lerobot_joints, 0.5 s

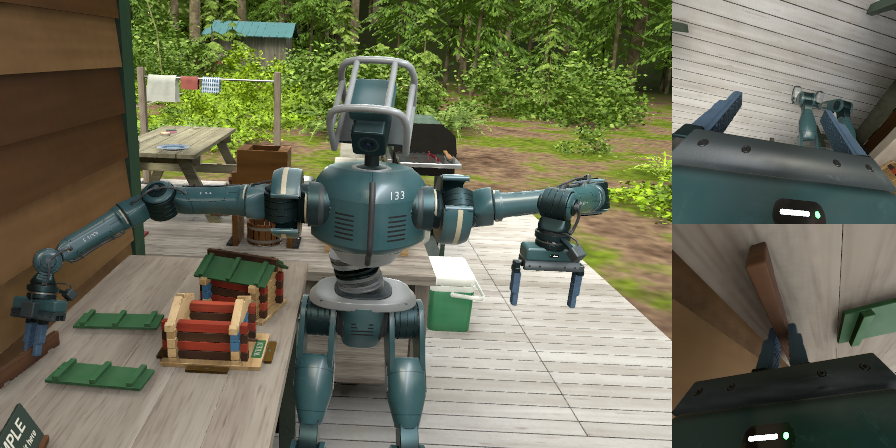R joints 81 93 -115 48 -46 49 128, 296 -778 30, 40 -7 -92, 15 99 -1, 13. L joints 141 76 -127 117 106 -96 38, 362 357 238, 0 0 -100, 0 -100 0, 110. Torso joints 389. Base. Camera 1485 -73 722, -96 -1 -29, -2 100 4
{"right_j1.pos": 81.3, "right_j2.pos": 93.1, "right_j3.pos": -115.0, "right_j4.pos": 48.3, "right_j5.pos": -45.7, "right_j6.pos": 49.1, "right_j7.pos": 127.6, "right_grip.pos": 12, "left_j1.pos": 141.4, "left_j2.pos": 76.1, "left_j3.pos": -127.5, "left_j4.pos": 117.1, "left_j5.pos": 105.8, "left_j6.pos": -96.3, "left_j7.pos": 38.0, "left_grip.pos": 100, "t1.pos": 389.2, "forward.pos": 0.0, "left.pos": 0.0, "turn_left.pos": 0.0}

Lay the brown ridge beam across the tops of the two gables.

{"right_j1.pos": 83.8, "right_j2.pos": 100.7, "right_j3.pos": -105.8, "right_j4.pos": 58.8, "right_j5.pos": -59.9, "right_j6.pos": 54.1, "right_j7.pos": 134.8, "right_grip.pos": 0, "left_j1.pos": 141.5, "left_j2.pos": 76.1, "left_j3.pos": -127.4, "left_j4.pos": 117.1, "left_j5.pos": 105.9, "left_j6.pos": -96.4, "left_j7.pos": 37.9, "left_grip.pos": 100, "t1.pos": 388.1, "forward.pos": 0.0, "left.pos": 0.0, "turn_left.pos": 0.0}
